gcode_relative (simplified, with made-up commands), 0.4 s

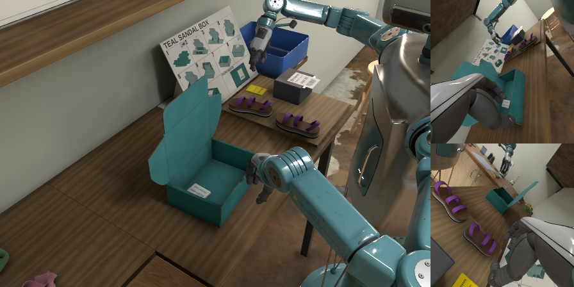R 456 -425 148, 6 3 -100, 35 94 5, 36, tips 15 12 112, 15 82 113, 6 43 74. L 408 212 172, 20 -8 -98, -32 93 -15, 40, tips 15 -19 125, 21 -74 126, 4 -74 125. Base. Camera 392 898 853, 13 -77 -62, -99 -16 -1

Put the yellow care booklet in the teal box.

T1 G91 G1 X15.1 Y-73.4 Z-26.0 A-0.9 B2.9 C-0.1 S36.0
T2 G91 G1 X0.0 Y0.0 Z0.0 A0.0 B0.0 C0.0 S39.9
